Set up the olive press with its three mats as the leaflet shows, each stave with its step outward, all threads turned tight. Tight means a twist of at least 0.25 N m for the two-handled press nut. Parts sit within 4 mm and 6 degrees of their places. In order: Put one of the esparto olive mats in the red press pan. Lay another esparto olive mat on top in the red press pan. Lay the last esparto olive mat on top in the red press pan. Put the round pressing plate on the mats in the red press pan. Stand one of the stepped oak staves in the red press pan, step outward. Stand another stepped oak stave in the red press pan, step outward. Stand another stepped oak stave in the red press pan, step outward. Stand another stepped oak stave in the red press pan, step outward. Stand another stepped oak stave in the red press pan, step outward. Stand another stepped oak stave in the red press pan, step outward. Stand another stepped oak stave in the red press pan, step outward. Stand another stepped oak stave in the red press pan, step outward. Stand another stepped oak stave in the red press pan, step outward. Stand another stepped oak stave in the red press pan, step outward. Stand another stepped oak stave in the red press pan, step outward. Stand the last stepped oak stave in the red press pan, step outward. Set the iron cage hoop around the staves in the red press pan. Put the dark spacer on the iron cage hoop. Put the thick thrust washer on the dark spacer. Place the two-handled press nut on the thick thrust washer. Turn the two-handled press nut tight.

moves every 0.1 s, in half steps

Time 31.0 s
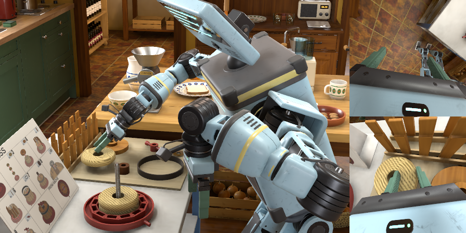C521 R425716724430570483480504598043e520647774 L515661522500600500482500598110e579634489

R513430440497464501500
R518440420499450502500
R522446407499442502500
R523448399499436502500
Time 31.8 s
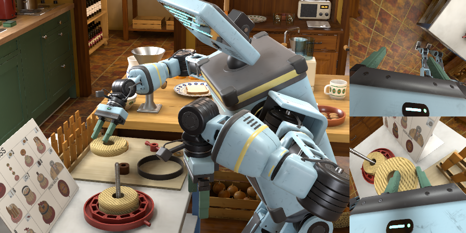C521 R434693687465570437415504552043e512646771 L515661522500600500482500598110e579634489

R531448400498434499500e429512458
R531450405500436500500
R529452410500440500500
R524460425500450500500
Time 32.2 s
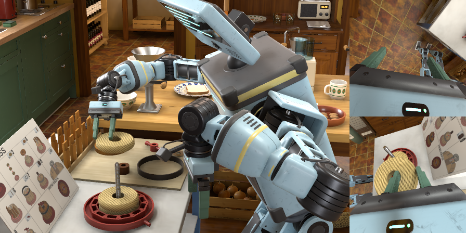C521 R441682666498569428400505507043e496648760 L515661522500600500482500598110e579634489

R517470446500462500500
R510484472500478500500
R504492491
R503498499498500499500
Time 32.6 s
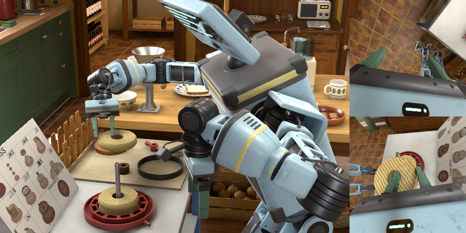C521 R443678659511570429401504489043e489649753 L515661522500600500482500598110e579634489

hold
R499500497
R499500473
R501502444501500498500
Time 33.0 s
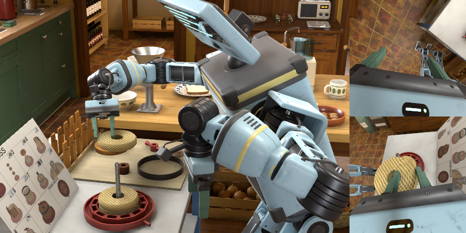C521 R443678657511569429401504489043e488649752 L515661522500600500482500598110e579634489

R503504414
R503504399499500497500e453502438
R504516408
R503528429
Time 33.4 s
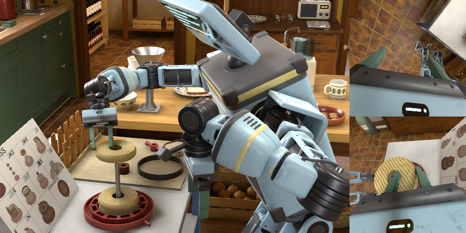C521 R444680637512569429401506489043e479651740 L515661522500600500482500598110e579633489

R502550461
R501564487
R499578502
R501584503
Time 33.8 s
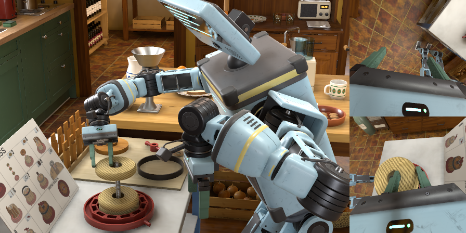C521 R444693632512569428401506489043e478657736 L515661522500600500482500598110e579633489

R502584501
R504578500
R506560501
R505548502
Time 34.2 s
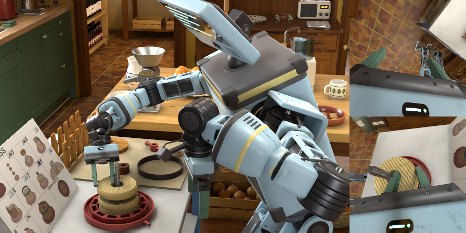C521 R445710632512569428401506489043e480665735 L515661522500600500482500598110e579634489

R504524502
R500508500
hold
hold
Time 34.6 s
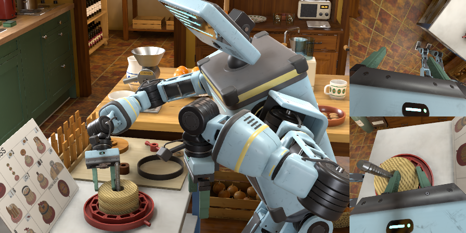C521 R445713632512569428401506489043e481666735 L515661522499600500482500598110e579633489

R500504500502500501510
R500504500502500501505
hold
R504504500501500498500
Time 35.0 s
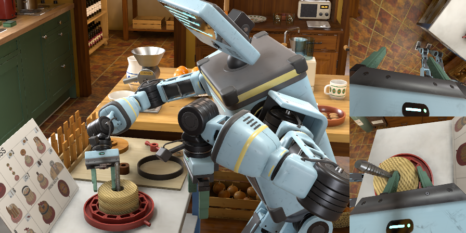C521 R445713632512569429401505489048e481666735 L515661522500600500482500598110e579634489

R501498503
R498486514e501486513
R495470531
R492456553
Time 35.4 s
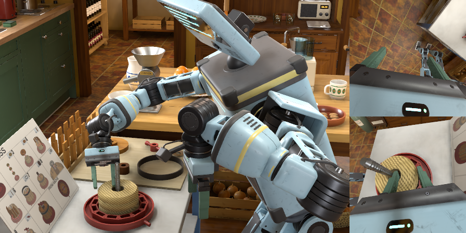C521 R444710635512569429401506489048e481664737 L515661522500600500482500598110e579634489

R491452570500500500520
R490456587504508502500
R489466600509518500500
R485482614518532499500
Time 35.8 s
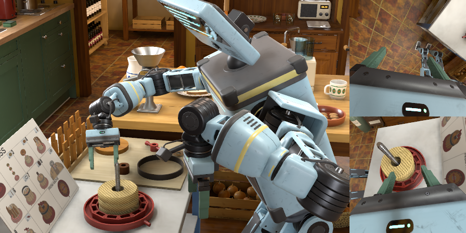C521 R442701653507571430400506496068e488657750 L515661522500600500482500598110e579634489

R484496624525544498500
R486506630526552496500
R486508631527554494500
R487510632528554491500e553462543
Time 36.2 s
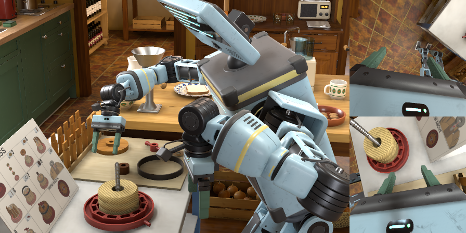C521 R439701681486583446406505533068e501649764 L515661522500600500482500598110e579634489

R488510630527552488500
R489508633526554485500
R491508634525554483500
R491506634523554482500
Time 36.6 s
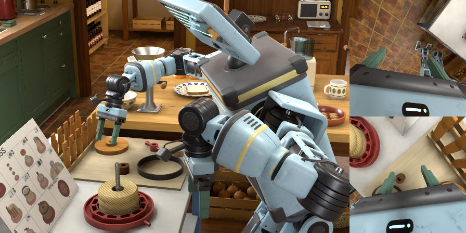C521 R437703709478593471427504568068e511644770 L515661522500600500482500598110e579634489

R495508631521552481500
R495508631519552478500
R497508630518552475500
R497506626516550474500
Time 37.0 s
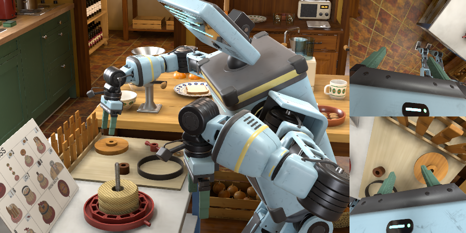C521 R436704738486599492459502591068e514642772 L515661522500600500482500598110e579634489

R498508617513548475500
R499528587508536482500
R499550552503522488500e486508492
R498560523502510495500e488510493
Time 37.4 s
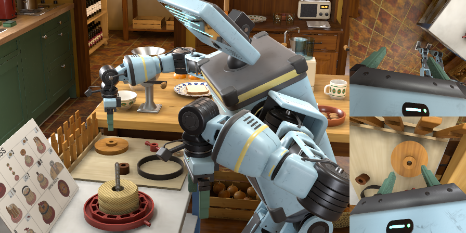C521 R436710757499600499486501599068e511644771 L515661522500600500482500598110e579634489

R499552508e492510494
R501534498e493508497
R498512499
R500502500
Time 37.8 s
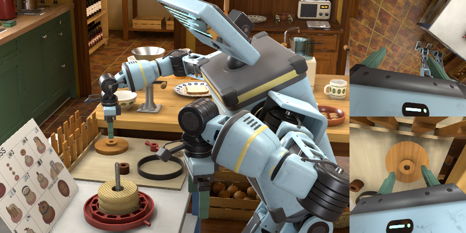C521 R436718758500600500487500599068e510645770 L515661522500600500482500598110e579634489

hold
R500502500
R501520498
R504540495
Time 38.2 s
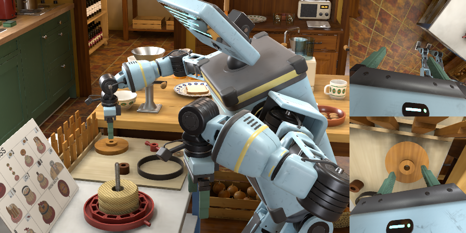C521 R436719758500600500487500599068e510645770 L515661522500600500482500598110e579634489

R503548497
R501546498
R501528498
hold
